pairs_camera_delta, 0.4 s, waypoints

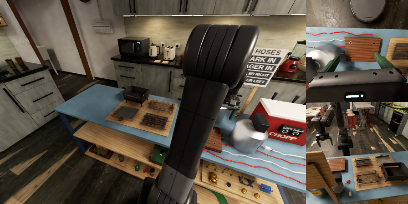R 353 74 632, 0 81 58, -97 -14 20, 110. Base. Camera 1517, 0 -81 -58

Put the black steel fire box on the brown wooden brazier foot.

position x=+0 y=-1 z=+2 | base forward=+39 left=+94 turn_left=+0.0
